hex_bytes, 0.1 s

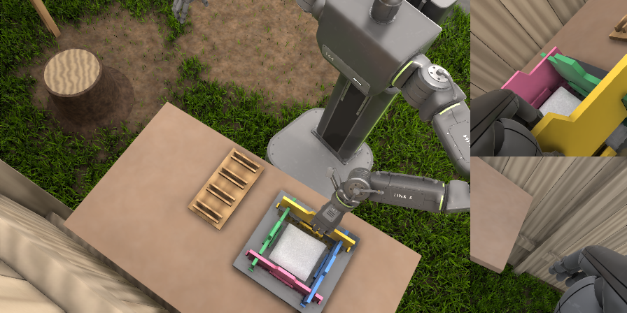R -128 960 901, 0 100 0, -77 0 -63, 81, tips 13 -10 103, 18 89 104, 3 90 105, -11 90 102, -24 88 86. L 244 1142 277, -2 100 3, 69 -1 73, 4, tips 13 -28 105, 18 -46 105, 4 -44 105, -11 -43 102, -22 -42 91. Base. Camera 1249, 0 92 39, 100 0 0

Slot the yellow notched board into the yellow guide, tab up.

8008008008008008000008008008008008008008008008008008008008008008007FD800841800800800FFF800800800800800800800800800800800800800800800800800800
